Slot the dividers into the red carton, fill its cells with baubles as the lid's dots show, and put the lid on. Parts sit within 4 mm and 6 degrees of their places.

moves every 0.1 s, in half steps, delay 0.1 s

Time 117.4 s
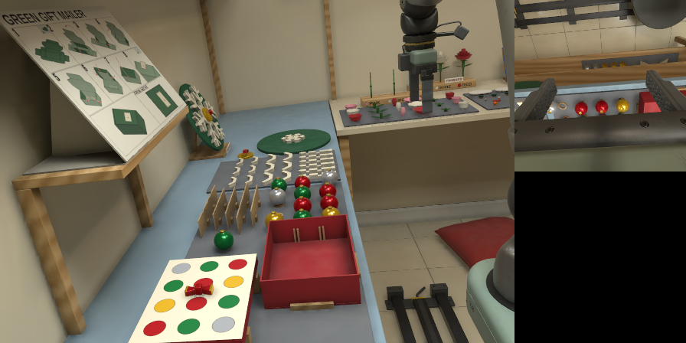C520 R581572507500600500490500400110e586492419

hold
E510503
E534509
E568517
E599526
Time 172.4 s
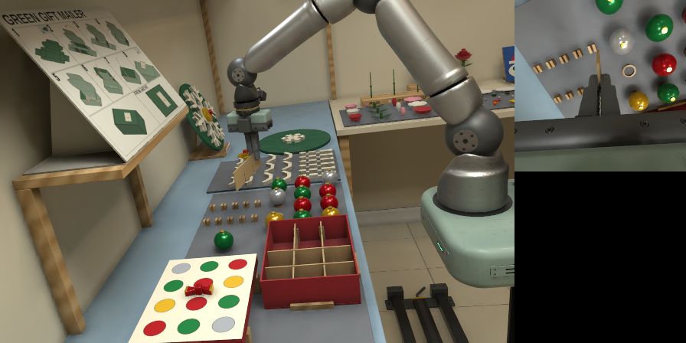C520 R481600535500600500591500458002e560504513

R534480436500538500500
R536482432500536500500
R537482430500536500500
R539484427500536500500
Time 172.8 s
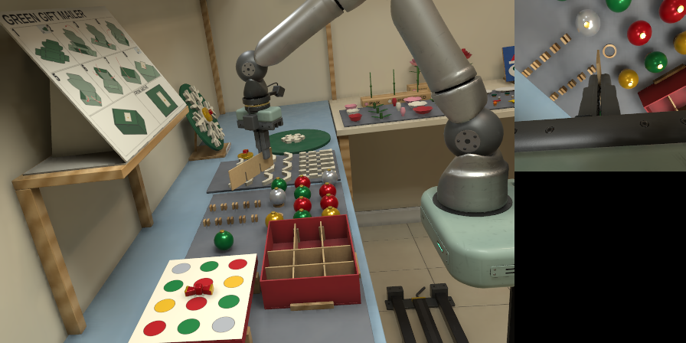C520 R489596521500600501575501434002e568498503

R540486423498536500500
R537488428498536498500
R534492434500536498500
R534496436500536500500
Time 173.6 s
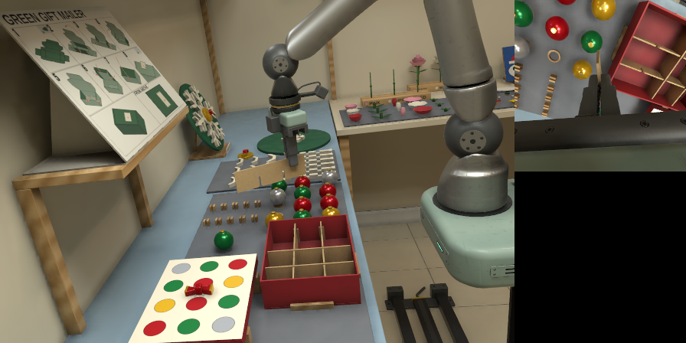C520 R505593490500600500528500404002e585492488

R537500428500536500500
R539500429500536500500
R536502432500536500500
R528504444500538500500
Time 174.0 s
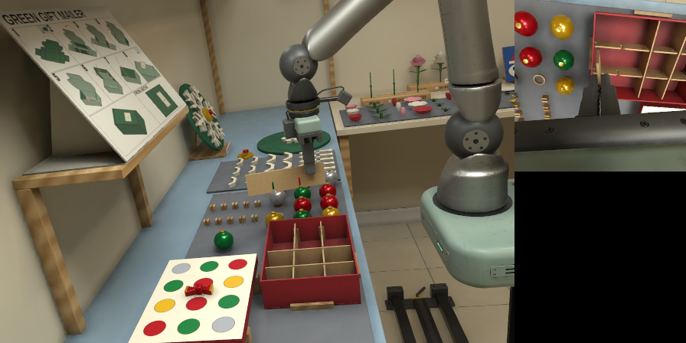C520 R513593474500600501501501400002e592490483

R524512457498536500500
R521536459498532500500
R521562459500528498500
R513572471500522500500
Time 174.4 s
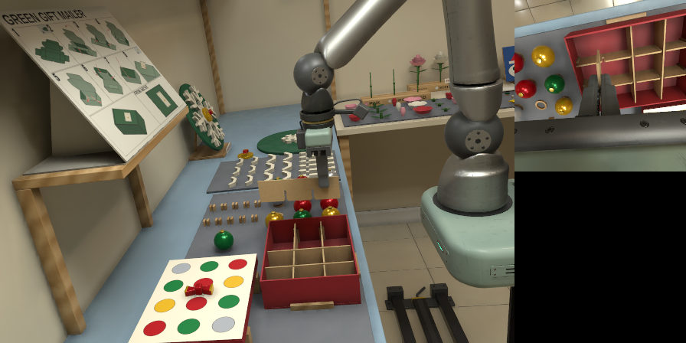C520 R518601465500600500476500403002e590491483

R506568489498514500500
R502550498498506500500
R500532500
R500514500
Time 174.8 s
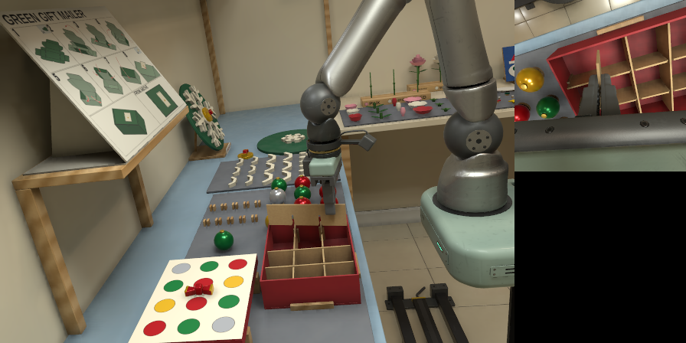C520 R518612463500600500469500405002e582492484

hold
hold
R500502502
R500506502502500502500
R500510500
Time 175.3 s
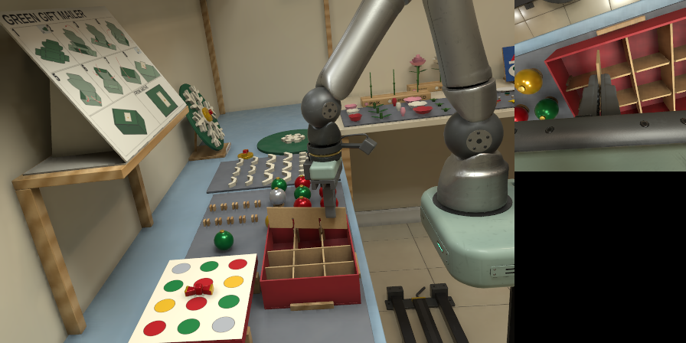C520 R518613463500600500469500405002e581492484

R500510500500496500500
R502510508500482500500
R503510514500472500500
R502510512500474500500
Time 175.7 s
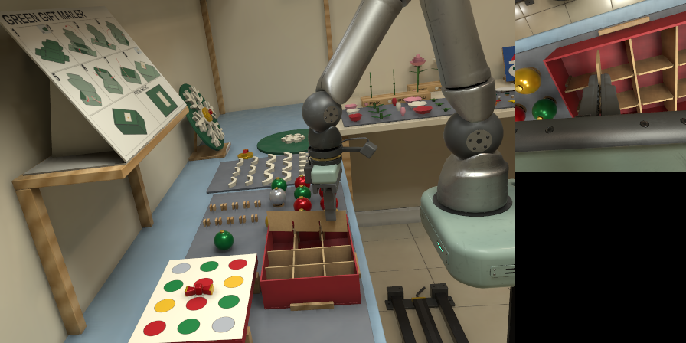C520 R519615464499600501478500402002e579493485

R502512508500480500500
R501518504
R500524502
R500528500500500500500e472508512
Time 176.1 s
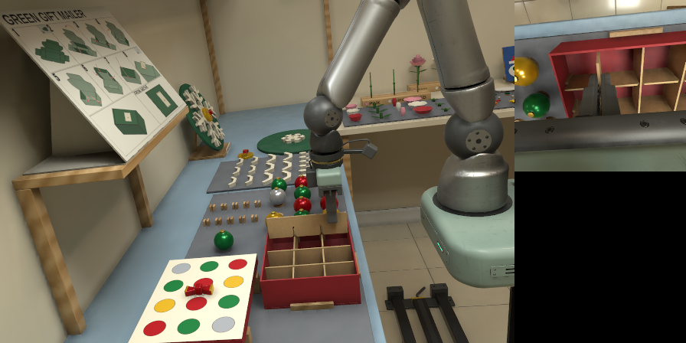C520 R519619466499600500490500401002e576493486

R500532500
R498534502
R500532500
R500526500
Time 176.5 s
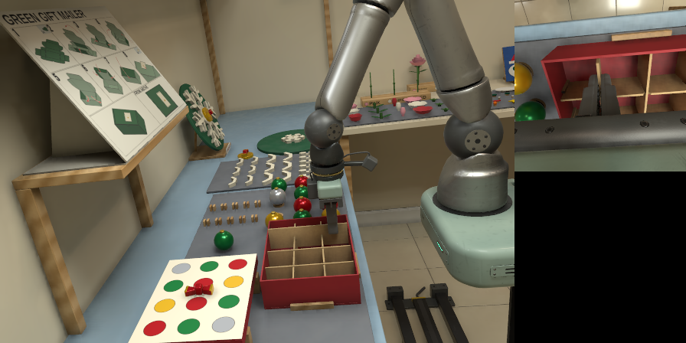C520 R519626466500600500490500401002e569496487

R500520500
hold
R500502500
hold
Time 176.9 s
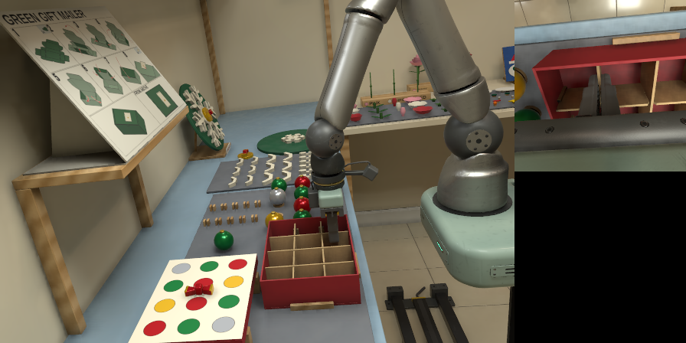C520 R519629466500600500490500401002e567497487

hold
R500502500500500500518
hold
hold
hold
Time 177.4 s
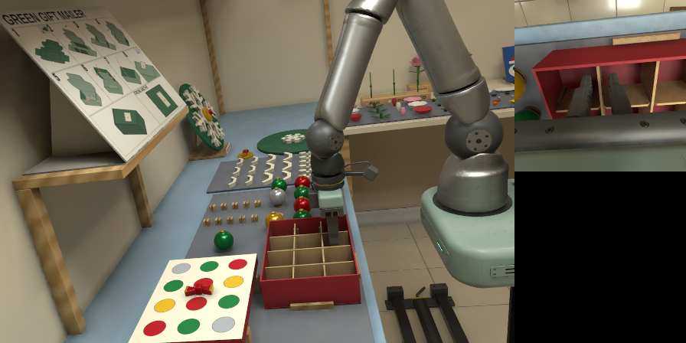C520 R519630466500600500490500401020e566497488

R500492500
R500480500
R500458502
R502436508
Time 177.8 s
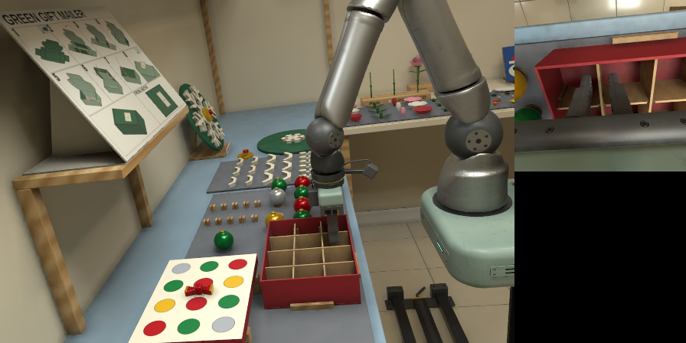C520 R519626466500600500490500401020e571495487

R502436532500500500503
R507462566
R510486592
R511496600
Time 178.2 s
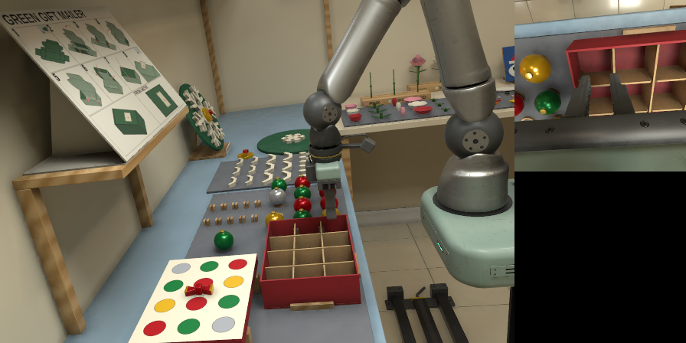C520 R520616476499600500490500401023e583492487

R510498602
R510500602
R511500600
R511498600
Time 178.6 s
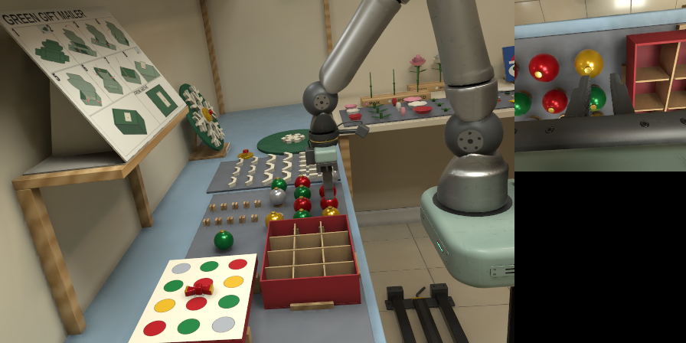C520 R522615499500600500490500401023e585492491

R512498602
R510500602
R509500596
R509500586
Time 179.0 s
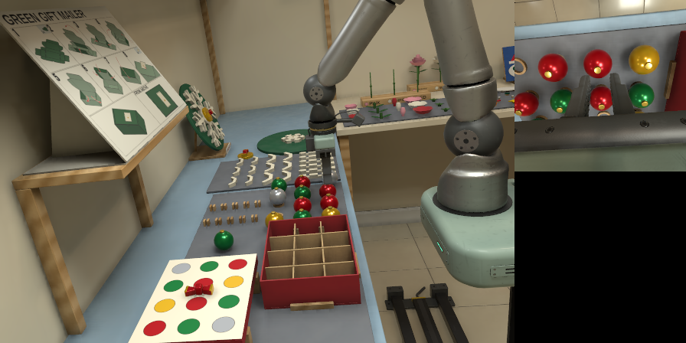C520 R525615521500600500490500401023e584492497

R507504568
R505516548
R503524528
R503526514500500500500
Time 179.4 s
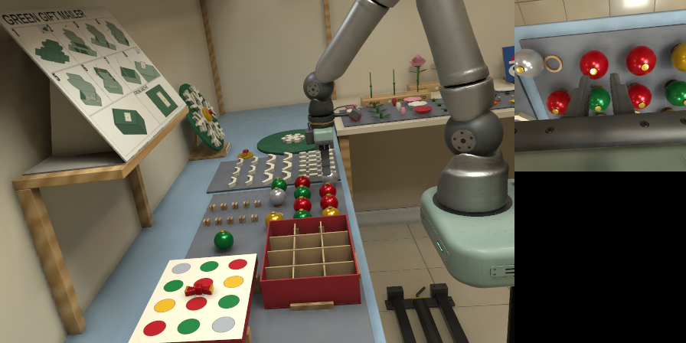C520 R526617534500600500490500401023e580494502

R501520504
hold
hold
hold
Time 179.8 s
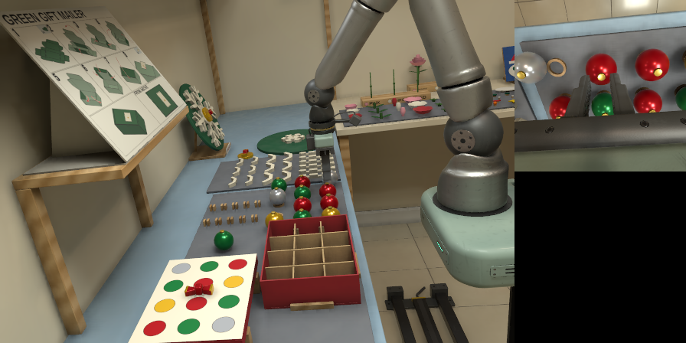C520 R526621535500600500490500401023e579495504

R500500500
R498504500
R498512498
R498518498
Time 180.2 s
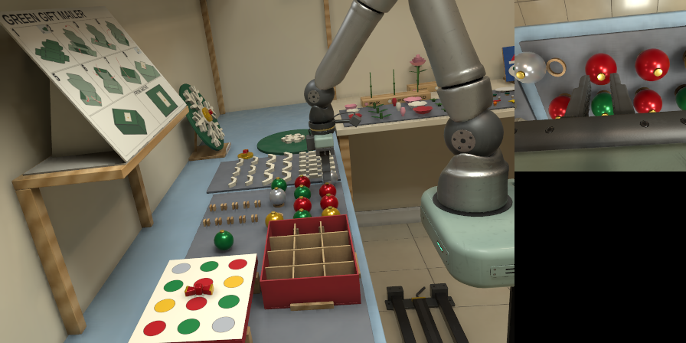C520 R526622535500600500490500401023e578495505

R498522498
R498518500
R500510500
hold
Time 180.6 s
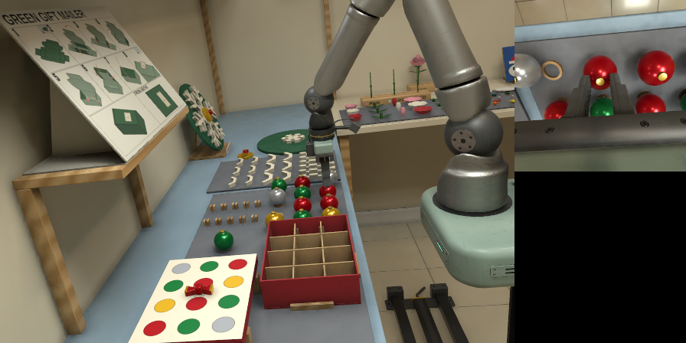C520 R526625535500600500490500401023e575496507

hold
R500500500500500500485
hold
hold
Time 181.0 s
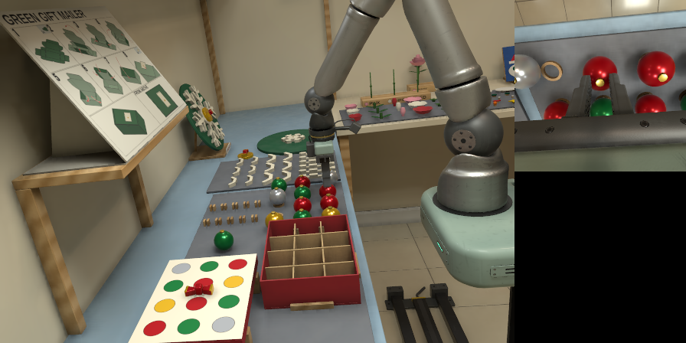C520 R526625535500600500490500401010e575496506

hold
hold
R500502500500500500497
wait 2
R500488500
R500472500
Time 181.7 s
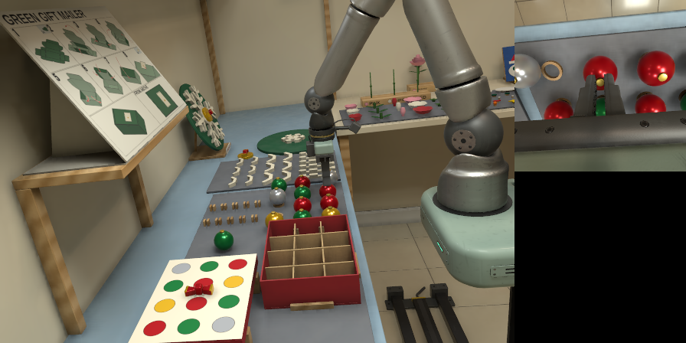C520 R526624535500600500490500401009e576496506

R498446492
R494426481
R487428454
R482446428
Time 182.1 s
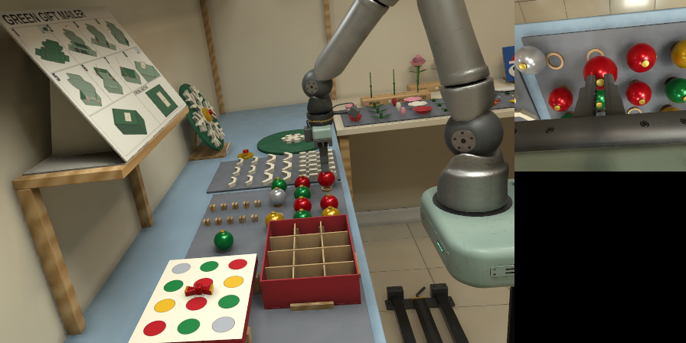C520 R524611530499600500490500401009e584492497

R479472412
R475490405
R474500401
R474502401
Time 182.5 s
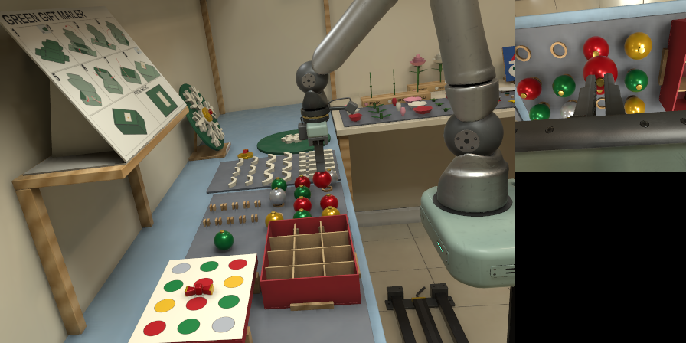C520 R519607509500600500490500401009e587491490

R476502401
R474502401
R474500401
R474500401
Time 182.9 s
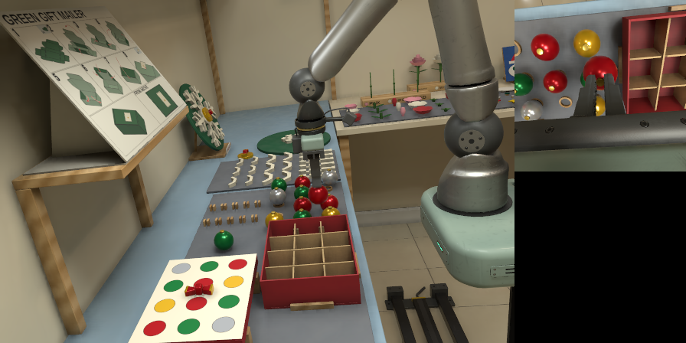C520 R514607488500600500490500401009e584492488

R474502401
R474502401e464508501
R474502401
R475500403
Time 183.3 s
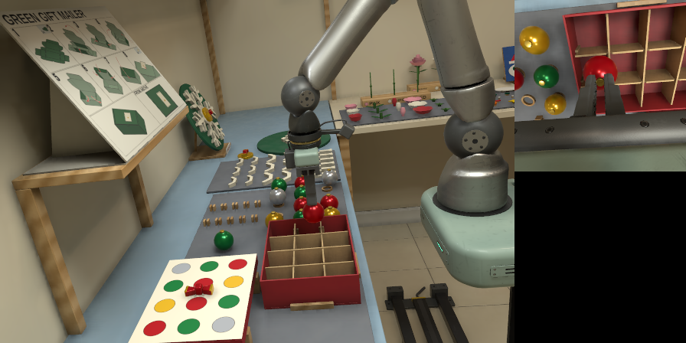C520 R508607466500600500490500401009e576493487

R477500405
R479502414
R484502438
R491500463
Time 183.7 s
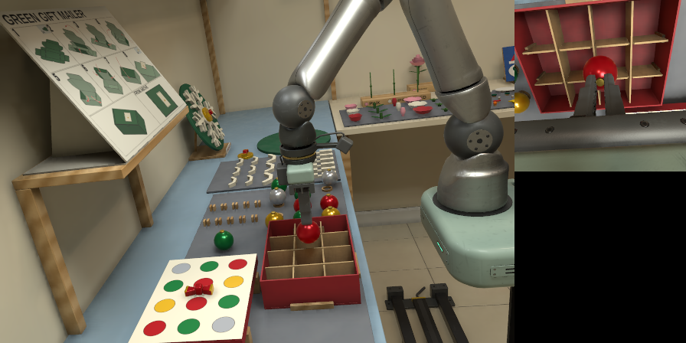C520 R504608448500600500490500401009e568496484

R497500484
hold
hold
hold
R498508500
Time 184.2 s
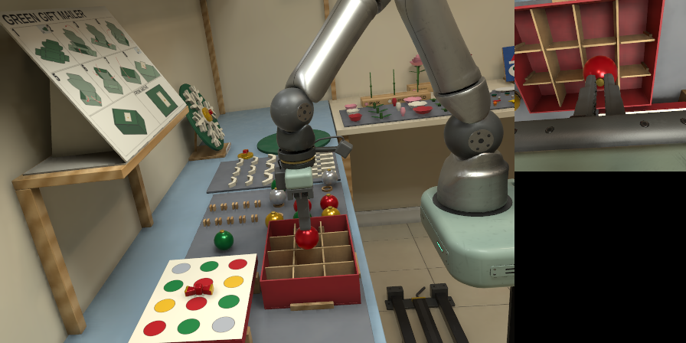C520 R503608446500600500490500401009e567496484

R498520500
R500538500
R500550500
R500552500
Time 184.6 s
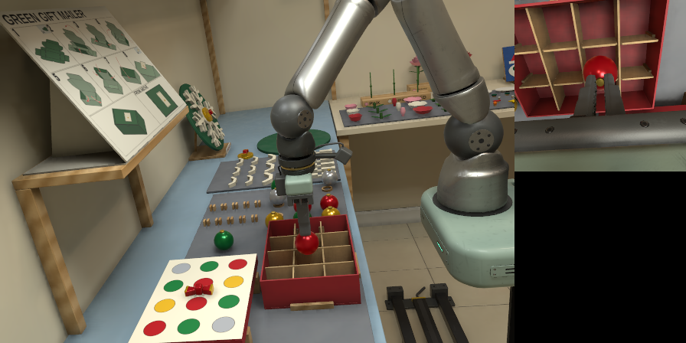C520 R503614446500600500490500401009e562499484

R500548500
R500538500
R500526500
R500514502
